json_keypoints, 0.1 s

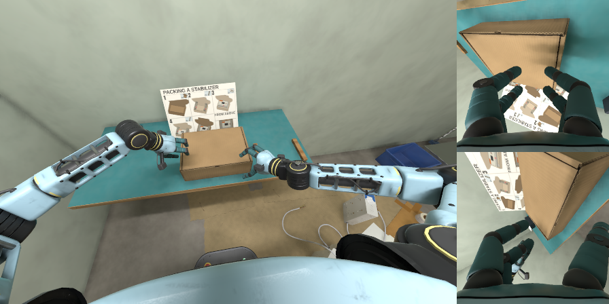R 462 -136 225, 72 53 -44, -52 1 -85, 88, tips 16 -13 130, 19 91 116, -19 88 118, -19 -6 129. L 531 122 222, 35 -37 -86, 14 93 -35, 34, tips 19 25 131, 19 -25 131, -19 -25 131, -19 26 131. Base. Head -9 53. Camera 119 -16 724, 59 -9 -80, -15 -99 0
{"right": {"points": [375.3, -198.9, 278.4, 490.7, -135.9, 271.5, 433.9, -135.2, 179.2], "thumb": [16.3, -13.2, 130.4], "index": [18.6, 91.4, 116.0], "middle": [-18.6, 88.0, 118.5], "ring": [-18.6, -5.9, 128.8]}, "left": {"points": [488.5, 167.3, 324.9, 534.3, 147.5, 212.4, 526.9, 97.3, 231.3], "thumb": [18.5, 25.3, 131.3], "index": [18.6, -25.1, 131.0], "middle": [-18.6, -25.1, 131.3], "ring": [-18.6, 25.5, 131.4]}, "base": [0.0, 0.0, 0.000], "head": [-0.152, 0.928]}

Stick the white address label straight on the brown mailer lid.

{"right": {"points": [379.2, -195.3, 277.5, 494.6, -132.3, 269.9, 437.4, -132.0, 177.8], "thumb": [16.4, -13.7, 130.4], "index": [18.6, 91.6, 115.7], "middle": [-18.6, 88.1, 118.4], "ring": [-18.6, -5.1, 128.9]}, "left": {"points": [492.6, 171.1, 322.2, 537.9, 150.8, 209.6, 530.5, 100.7, 228.7], "thumb": [18.5, 25.6, 131.3], "index": [18.6, -25.2, 131.0], "middle": [-18.6, -25.2, 131.2], "ring": [-18.6, 25.6, 131.3]}, "base": [35.0, 31.7, 0.002]}
